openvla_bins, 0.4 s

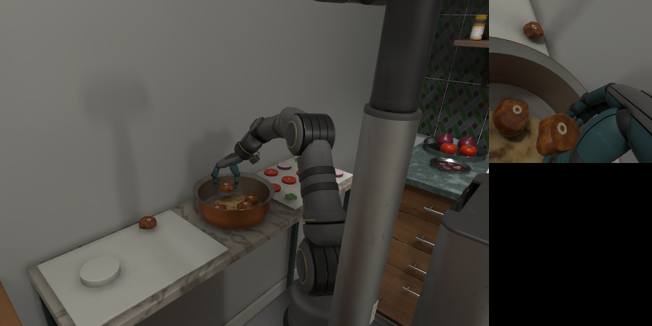R -59 69 1097, -3 92 40, -99 -9 14, 42, tips 13 11 105, 18 67 106, 3 65 106. Base. Camera 586, 2 -92 -40

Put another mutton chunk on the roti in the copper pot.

127 160 142 128 128 128 87 128 127 128 128 128 128 128 128 128 128 128 128
